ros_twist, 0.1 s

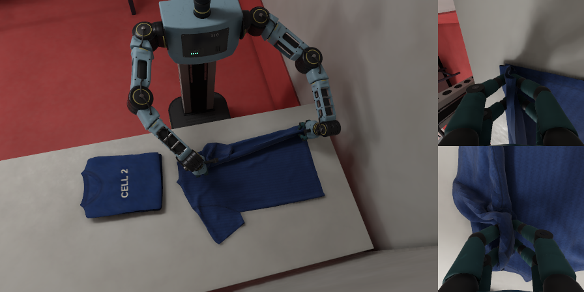R 552 -104 46, -14 20 -97, 99 0 -14, 0, tips 18 -8 132, 19 7 132, -19 7 132, -19 -4 131. L 463 422 48, -42 -12 -90, 91 1 -43, 0, tips 19 4 131, 19 -10 132, -19 1 129, -19 14 130. Base. Camera 966 -187 1362, -36 13 -93, 22 97 5

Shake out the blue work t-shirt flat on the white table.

right_twist: {linear: {x: 0.000, y: 0.000, z: 0.000}, angular: {x: 0.00, y: 0.00, z: 0.00}}
right_gripper: {position: 0.000}
right_thumb: {thumb_x: 0.000, thumb_y: 0.000, thumb_z: 0.000}
right_index: {index_x: 0.000, index_y: 0.000, index_z: 0.000}
right_middle: {middle_x: 0.000, middle_y: 0.000, middle_z: 0.000}
right_ring: {ring_x: 0.000, ring_y: 0.000, ring_z: 0.000}
left_twist: {linear: {x: 0.000, y: 0.000, z: 0.000}, angular: {x: 0.00, y: 0.00, z: 0.00}}
left_gripper: {position: 0.000}
left_thumb: {thumb_x: 0.000, thumb_y: 0.000, thumb_z: 0.000}
left_index: {index_x: 0.000, index_y: 0.000, index_z: 0.000}
left_middle: {middle_x: 0.000, middle_y: 0.000, middle_z: 0.000}
left_ring: {ring_x: 0.000, ring_y: 0.000, ring_z: 0.000}
cmd_vel: {linear: {x: 0.000, y: 0.000}, angular: {z: 0.00}}
